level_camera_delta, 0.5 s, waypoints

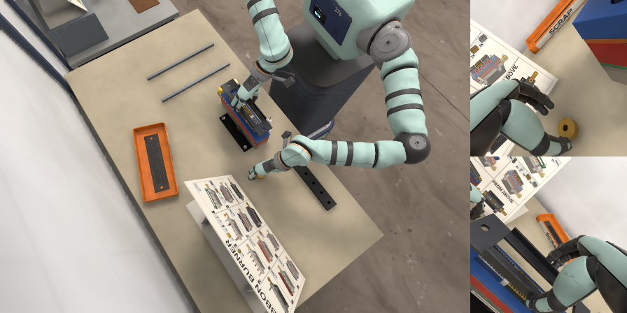R 53 761 428, 0 100 0, -82 0 -57, 47, tips 12 9 105, 18 69 106, 3 69 105. L 110 899 239, 0 100 0, 94 0 34, 44, tips 13 -11 104, 18 -68 105, 4 -68 105. Base. Camera 940, 2 95 32, 100 -2 0

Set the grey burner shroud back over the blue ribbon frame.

R500507501500501501485t501520497i500488499m500492499 L500500500500500500499t500500500i500500500 B500500500
